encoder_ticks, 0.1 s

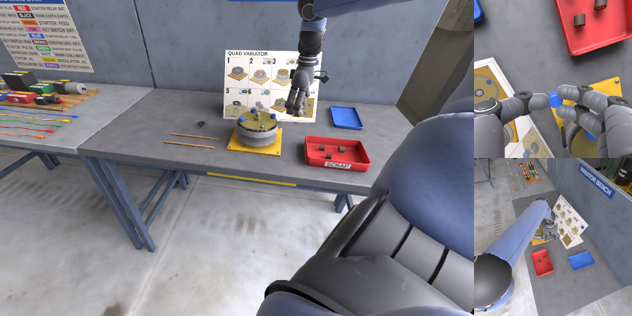R joints 5 123 -16 107 -70 29 2, 506 -745 104, 0 1 -100, -24 97 1, 8, tips 0 -16 157, 15 15 160, -15 15 160. Torso joints 537. Base. Head -43 39. Camera 115 -67 484, 57 -53 -63, -68 -73 0
2109,3449,1866,3268,1251,2374,2076,8,0,-16,157,15,15,160,-15,15,160,537,0,0,2048,1560,2490

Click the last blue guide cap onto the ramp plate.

2091,3463,1927,3300,1235,2407,2127,0,0,-9,154,15,8,156,-15,8,157,537,0,0,2048,1561,2490
